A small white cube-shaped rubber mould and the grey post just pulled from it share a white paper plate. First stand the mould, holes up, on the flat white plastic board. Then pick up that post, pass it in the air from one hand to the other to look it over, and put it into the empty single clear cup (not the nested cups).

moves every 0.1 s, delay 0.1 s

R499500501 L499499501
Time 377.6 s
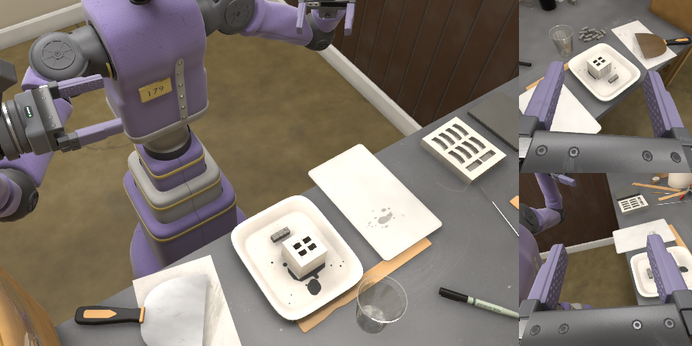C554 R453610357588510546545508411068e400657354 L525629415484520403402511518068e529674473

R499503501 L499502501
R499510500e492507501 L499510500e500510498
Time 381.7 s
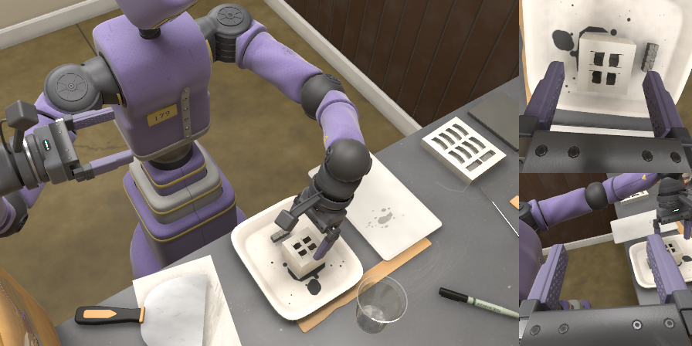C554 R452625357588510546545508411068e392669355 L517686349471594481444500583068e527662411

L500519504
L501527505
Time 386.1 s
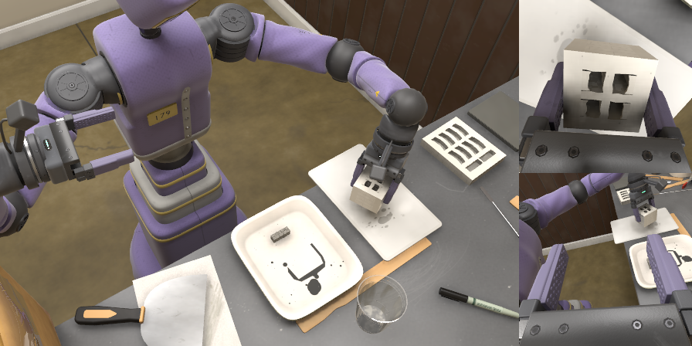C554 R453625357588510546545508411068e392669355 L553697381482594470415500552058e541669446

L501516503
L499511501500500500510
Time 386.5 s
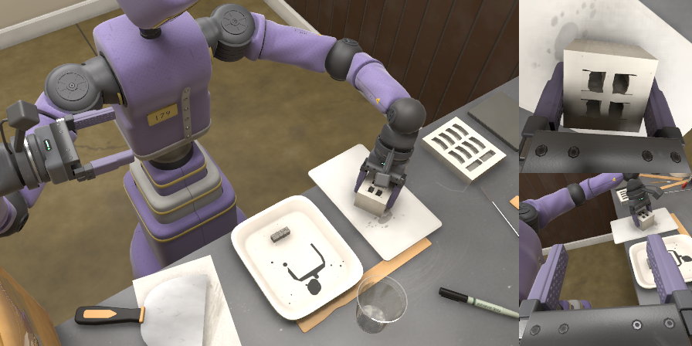C554 R453625357588510546545508411068e392669355 L554704381483594470414500551065e541671447

hold
hold
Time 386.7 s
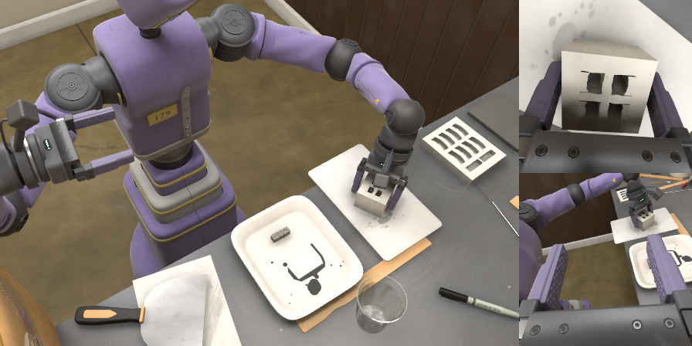C554 R453625357588510546545508411068e392669355 L554704381482594470414500551068e541671447

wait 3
L499499500
hold
L498499500
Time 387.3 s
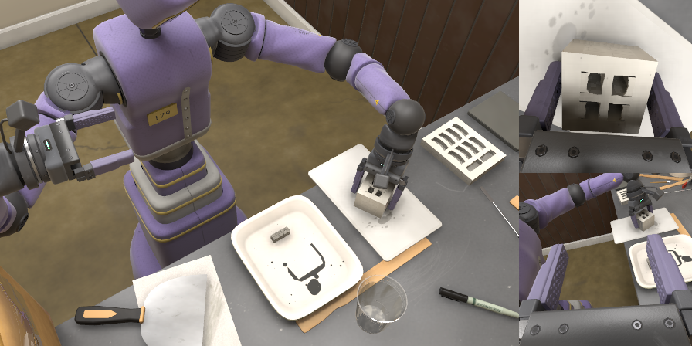C554 R453625357588510546545508411068e392669355 L554704381482594470414500551068e541671447

hold
L499499501
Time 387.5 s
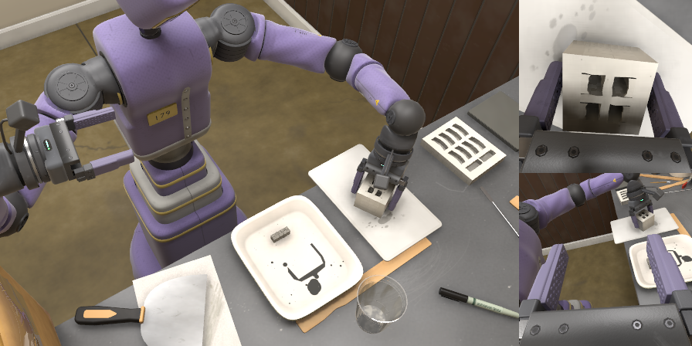C554 R453625357588510546545508411068e392669355 L554704381482594470414500551068e541671447

R500501501 L499497501
R505506501498500502500 L499489502
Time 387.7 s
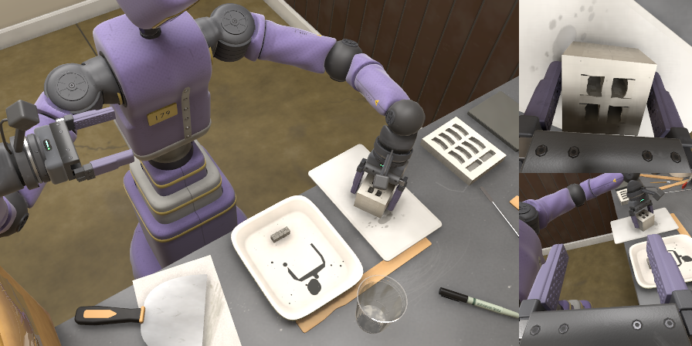C554 R453625357588510546545508411068e392669355 L554704381482594470414500551068e541671447

R513512500496499505500 L499478502500499500500
R522520500495499508500 L498467501499497503500
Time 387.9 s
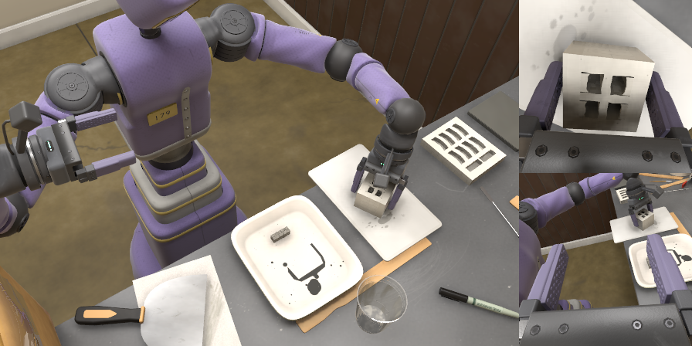C554 R454627357588513546545507411068e393669354 L554701381483594470414500551068e541669446

R529528500493499511500 L496461500498495508500
R533533500491498513500 L493463500498493511500
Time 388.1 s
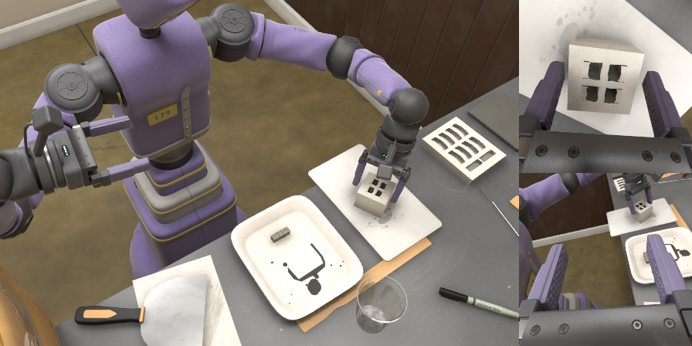C554 R460632357586521546546507411068e396669353 L554693381480593469413498549068e542666445

R535535500491498513493 L490469500498491513500
R535537501491499514500 L488474500497490514500
